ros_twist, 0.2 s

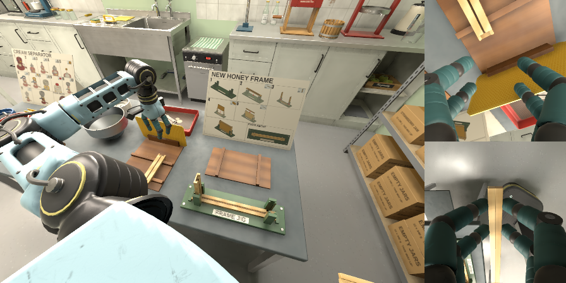R 381 -261 204, 0 0 -100, -86 -51 0, 12, tips 19 -14 131, 19 15 131, -19 14 131, -19 -14 130. L 290 535 144, -1 1 -100, -3 100 1, 50, tips 19 33 131, 19 -33 131, -19 -33 131, -19 33 131. Base. Head 45 47. Camera 108 57 577, 48 48 -73, 71 -71 0

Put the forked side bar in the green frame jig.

right_twist: {linear: {x: 0.000, y: 0.000, z: 0.000}, angular: {x: 0.00, y: 0.00, z: 0.00}}
right_gripper: {position: 0.000}
right_thumb: {thumb_x: 0.000, thumb_y: 0.000, thumb_z: 0.000}
right_index: {index_x: 0.000, index_y: 0.000, index_z: 0.000}
right_middle: {middle_x: 0.000, middle_y: 0.000, middle_z: 0.000}
right_ring: {ring_x: 0.000, ring_y: 0.000, ring_z: 0.000}
left_twist: {linear: {x: -0.047, y: -0.039, z: -0.169}, angular: {x: 0.01, y: 0.00, z: 1.16}}
left_gripper: {position: 0.051}
left_thumb: {thumb_x: 0.000, thumb_y: 0.000, thumb_z: 0.000}
left_index: {index_x: 0.000, index_y: 0.000, index_z: 0.000}
left_middle: {middle_x: 0.000, middle_y: 0.000, middle_z: 0.000}
left_ring: {ring_x: 0.000, ring_y: 0.000, ring_z: 0.000}
cmd_vel: {linear: {x: 0.000, y: 0.000}, angular: {z: 0.00}}
head: {pan: 0.00, tilt: 0.00}
